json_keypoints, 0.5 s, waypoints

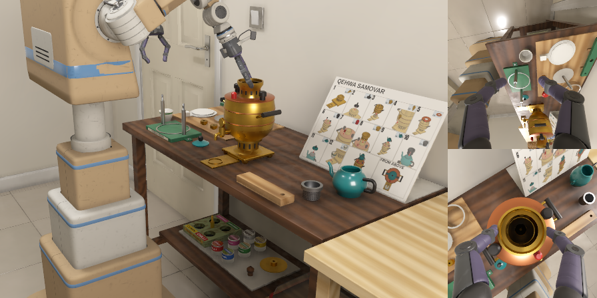R 465 -229 1042, 38 -28 -88, -59 -81 1, 78, tips 0 -48 146, 0 46 147. L 428 340 1030, -2 -25 -97, 99 -12 1, 56, tips 0 37 146, 0 -36 147. Base. Camera -539 -1492 1392, 55 76 -34, 82 -58 1
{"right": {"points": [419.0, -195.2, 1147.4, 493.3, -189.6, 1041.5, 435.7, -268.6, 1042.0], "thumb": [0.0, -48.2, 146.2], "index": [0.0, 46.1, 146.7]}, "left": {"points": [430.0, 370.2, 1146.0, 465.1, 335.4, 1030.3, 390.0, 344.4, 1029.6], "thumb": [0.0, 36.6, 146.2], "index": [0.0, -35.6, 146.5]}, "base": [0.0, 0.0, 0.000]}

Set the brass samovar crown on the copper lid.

{"right": {"points": [419.3, -195.1, 1147.5, 494.9, -187.7, 1041.4, 434.5, -270.5, 1042.1], "thumb": [0.0, -51.6, 146.2], "index": [0.0, 49.4, 146.7]}, "left": {"points": [430.2, 370.0, 1146.0, 465.6, 335.3, 1030.2, 389.8, 344.4, 1029.5], "thumb": [0.0, 36.8, 146.2], "index": [0.0, -35.3, 146.6]}}
